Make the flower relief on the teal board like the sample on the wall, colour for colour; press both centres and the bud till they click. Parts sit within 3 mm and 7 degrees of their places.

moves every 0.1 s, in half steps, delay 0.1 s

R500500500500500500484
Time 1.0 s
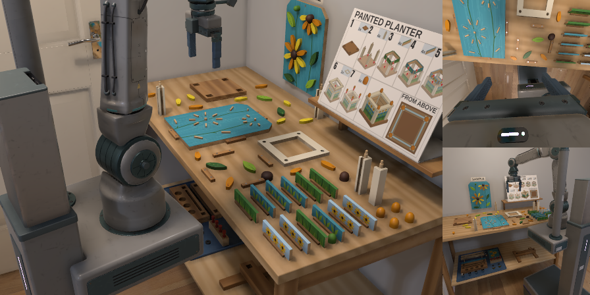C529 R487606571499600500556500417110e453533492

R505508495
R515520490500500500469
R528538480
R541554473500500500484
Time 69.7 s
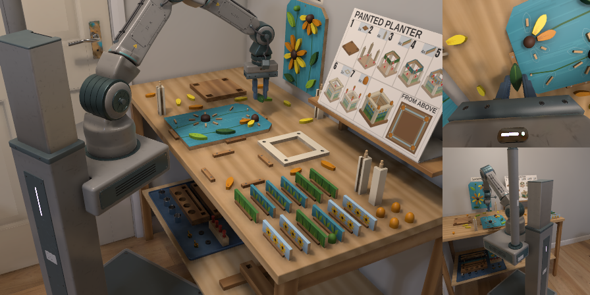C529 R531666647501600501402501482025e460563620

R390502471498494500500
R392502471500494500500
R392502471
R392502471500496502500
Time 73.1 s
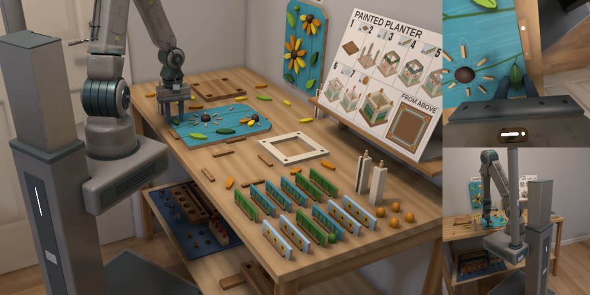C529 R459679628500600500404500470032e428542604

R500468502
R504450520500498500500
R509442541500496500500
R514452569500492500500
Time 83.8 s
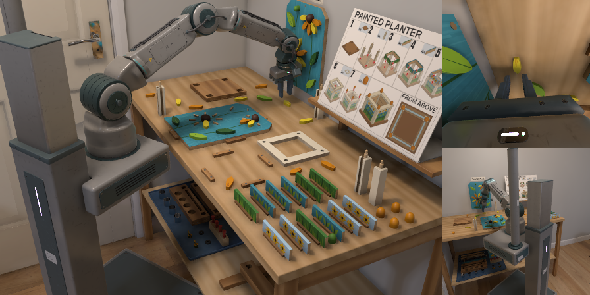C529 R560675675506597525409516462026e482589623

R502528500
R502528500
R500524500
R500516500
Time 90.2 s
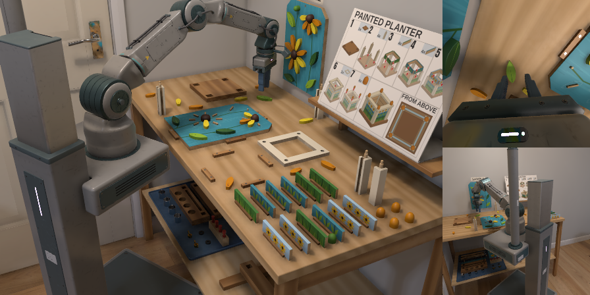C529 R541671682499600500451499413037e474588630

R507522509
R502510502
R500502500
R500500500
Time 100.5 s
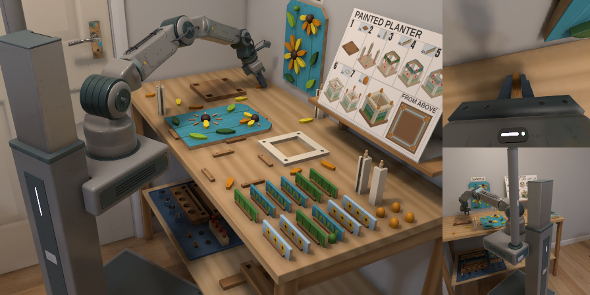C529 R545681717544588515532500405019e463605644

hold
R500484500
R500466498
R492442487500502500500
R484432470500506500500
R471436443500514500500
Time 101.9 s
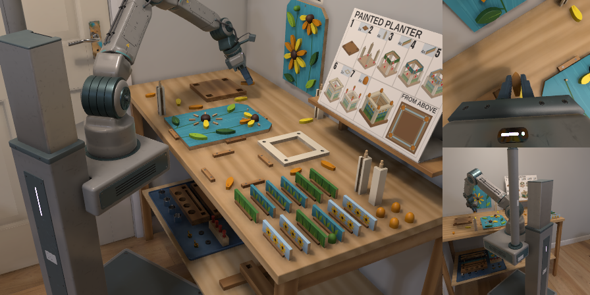C529 R527665682547588497493500400019e439570637

R450502401500538502500
R450502401498538500500
R450504401498538500500
R450502401498538500500
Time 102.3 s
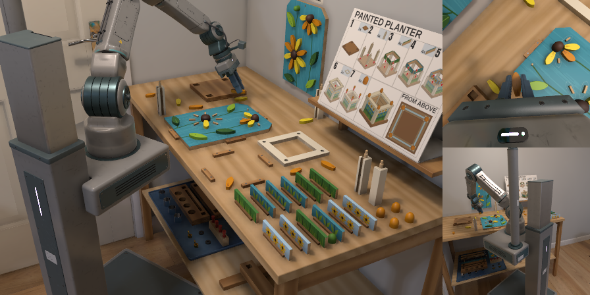C529 R517666661544588485467501406019e429563633

R450502401498538500500
R448502402498536500500
R448506402500534500500
R452510405500528500500
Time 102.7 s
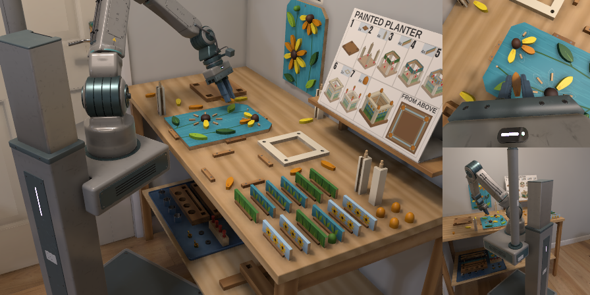C529 R506666641539588474444500417019e421558629

R455516415498520500500
R466524436498510500500
R477530458
R489526479500502500500
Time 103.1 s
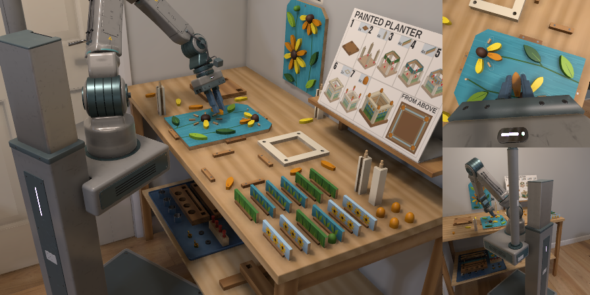C529 R497669624535588468432500426019e416555626

R497516492
hold
hold
hold
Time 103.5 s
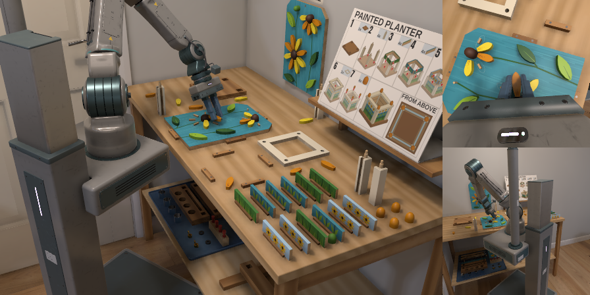C529 R496673621535588468432500427019e417557627

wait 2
R500508502
R500516502
R500518502
R500516500
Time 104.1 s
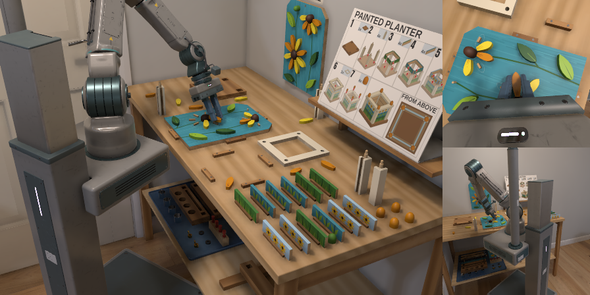C529 R496674621535588468432500427019e417558629

R500514500
R502514500
R500508500500500502500
R500504500
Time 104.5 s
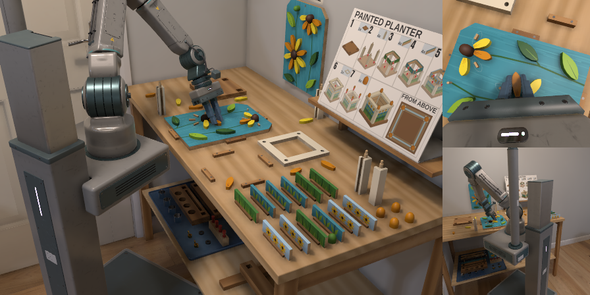C529 R496677621535588468432500427019e418559630

hold
hold
R500504500500500500510
R500504500500500500507
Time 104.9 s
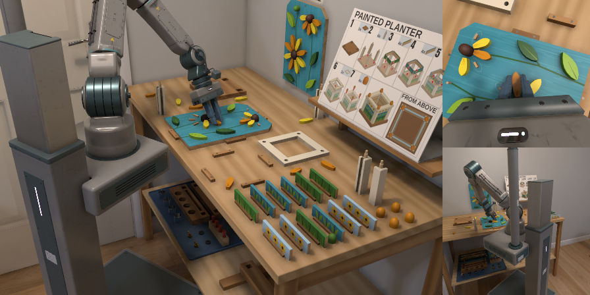C529 R496677621535588468432500427019e418559630

hold
hold
R502492498
R502476498
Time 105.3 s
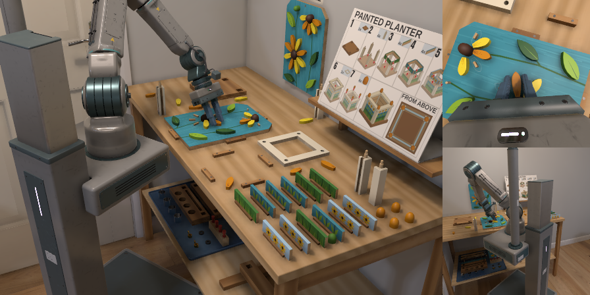C529 R496678621535588468432500427026e418560631

R507458491500498500500
R517444476502494502500
R533446454503486506500
R550462433505476507500
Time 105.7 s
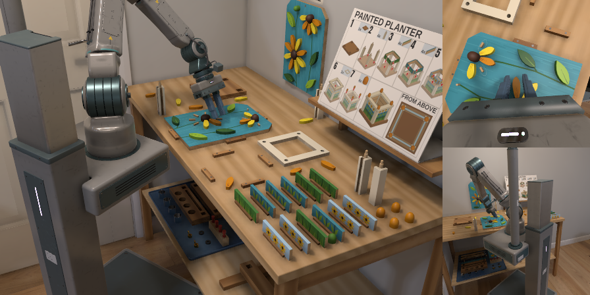C529 R498669618535589470434500425026e418554625

R561480420505464511500
R562494416506454515500
R560500416504450518500e591468404
R557502421502452518500e580482416
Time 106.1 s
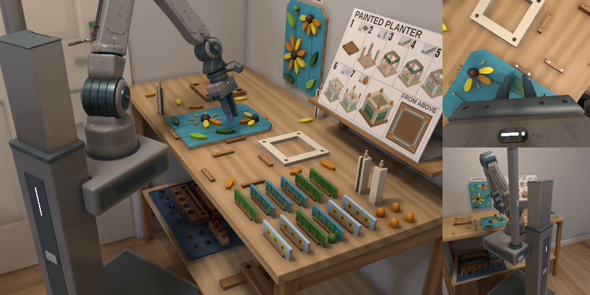C529 R510666602532593482456498410026e433544608

R555502423502452516500e573490423
R557502419500450518500e572496427
R558502412498448518500e571504435
R558504412496448519500e571512439
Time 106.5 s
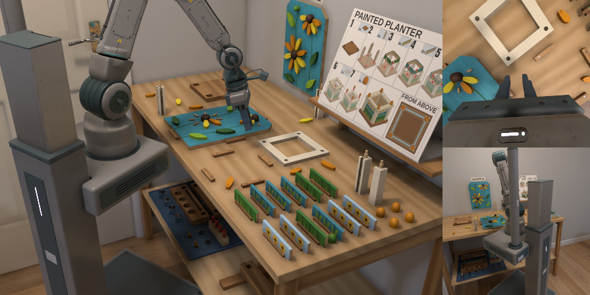C529 R521666586525597493490496401026e448542591

R558504412496448519500e569518437
R558504410494448519500e567522439
R557504408492450517500
R557504408490450515500
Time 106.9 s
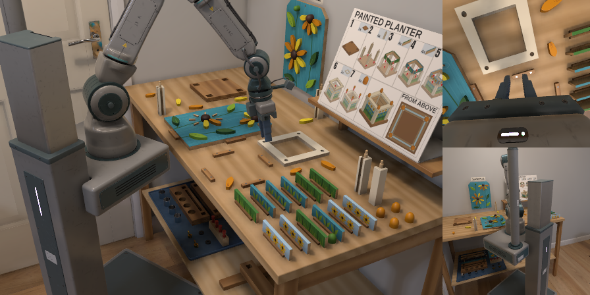C529 R533667569513599497527494404026e463545579

R558510410490454513500
R554516415491464511500
R548526428493476507500
R534532450496488502500
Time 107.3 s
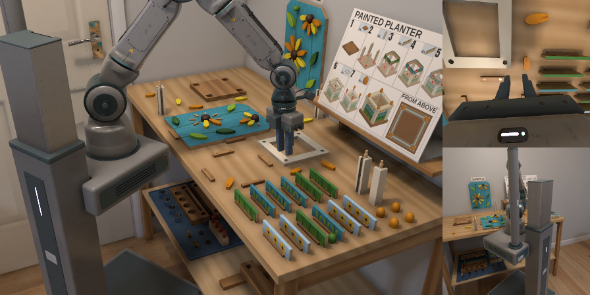C529 R545669551505600494554492416026e476552571

R519534474
R507526489
R502514498
hold
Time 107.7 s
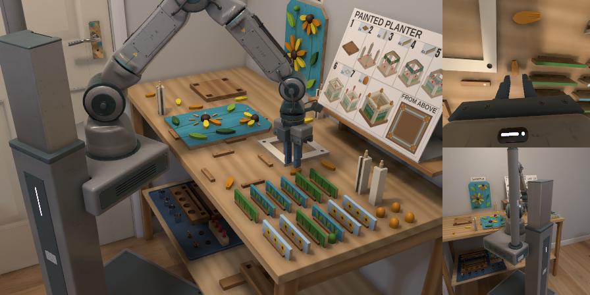C529 R548675546505600493557492418026e482558567

hold
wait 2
R500500500500498500500
hold
hold
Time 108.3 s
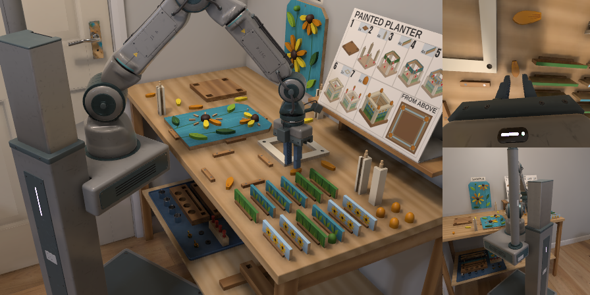C529 R548676546505600493558492419026e483558567

R500508500
R500518498
R500526498
R500528500
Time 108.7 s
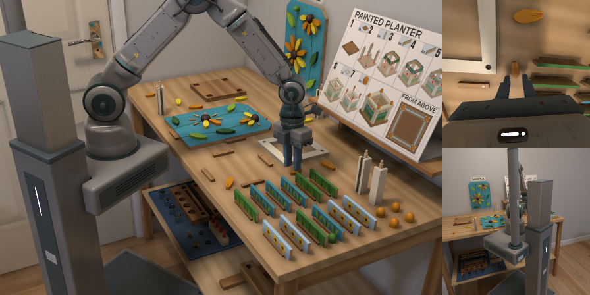C529 R548678546505600493558492419026e484559567

R500524500
R500518500
hold
hold
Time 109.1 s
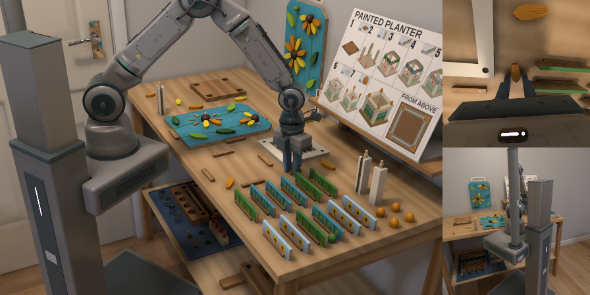C529 R548682546505600493558492419026e486561567

hold
R500500500500500500474
hold
hold
hold
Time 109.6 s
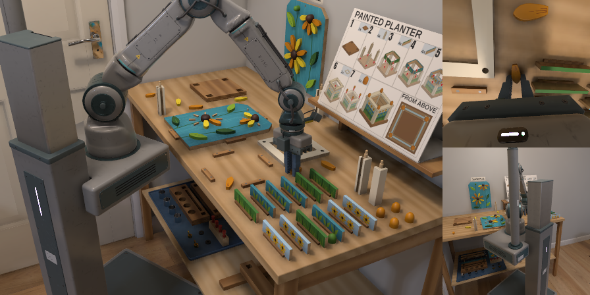C529 R548682546505600493558492419018e486561567

hold
hold
R500484500
R498466502
